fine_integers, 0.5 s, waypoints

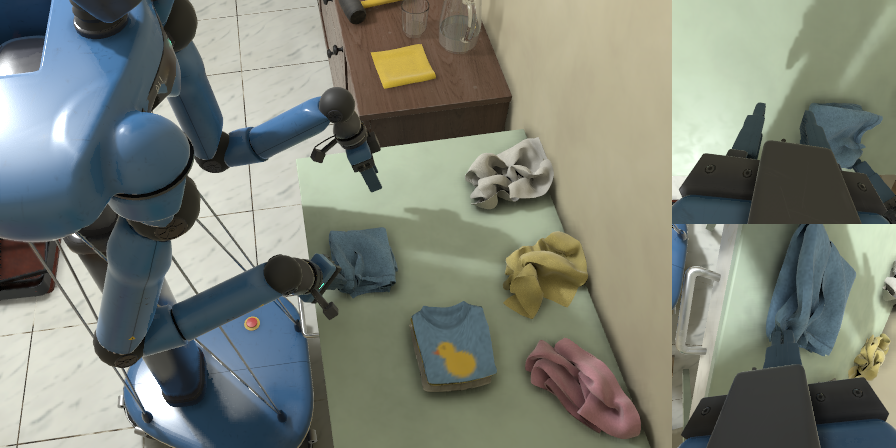R 342 -95 847, 49 35 -80, 67 44 60, 2. L 453 128 911, 31 -16 -94, 1 -99 17, 46. Base. Camera 297 -898 2172, 4 58 -81, 99 -13 -5
34150,-9455,84697,12854,24188,8224,192,45323,12787,91104,29357,520,4626,4564,0,0,0

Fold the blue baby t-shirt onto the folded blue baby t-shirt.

34890,-9854,84712,11101,25145,8656,73,45345,12786,91090,29357,520,4622,4564,7,17,3
